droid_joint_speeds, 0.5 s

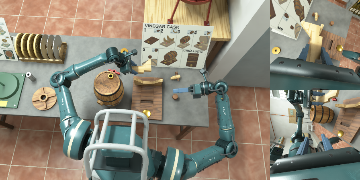R joints 58 50 -35 96 -45 88 11, 420 -152 318, -25 90 -35, 45 -22 -87, 43. L joints 81 42 -69 98 -87 74 -14, 519 99 214, 20 -49 -85, -93 -38 0, 39. Torso joints 419. Base. Camera -23 -76 1377, 34 11 -93, 31 -95 0

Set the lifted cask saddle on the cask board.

[0.00, 0.00, 0.00, 0.00, 0.00, 0.00, 0.00, 0.61, -0.07, 0.02, 0.14, 0.23, 0.15, -0.10, -0.52, 0.74, 0.000, 0.000, 0.000, 0.000]
